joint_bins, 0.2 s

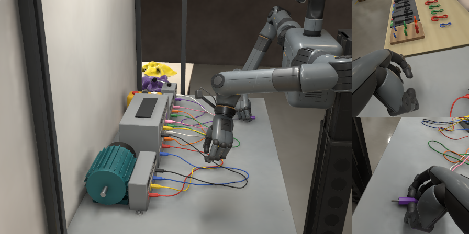R joints 40 103 -102 115 -39 39 83, 224 -298 -3, -38 2 -93, 25 97 -8, 0, tips 16 34 105, 25 55 107, 6 44 69, -13 41 61. L joints 106 122 -116 123 -115 82 -42, 409 470 203, 37 -6 -93, 28 -94 17, 10, tips 17 -28 108, 26 -65 109, 6 -44 75, -13 -41 67. Torso joints 728. Base. Camera 388 1640 847, 9 -91 -40, -99 -11 1

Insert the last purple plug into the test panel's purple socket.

128 129 128 129 128 129 129 0 128 128 128 128 128 128 128 128 127 128 128 127 128 128 128 128 128 128 128 27 128 128 128 128 128 128 128 128 128 128 128 128 128 128 128 128
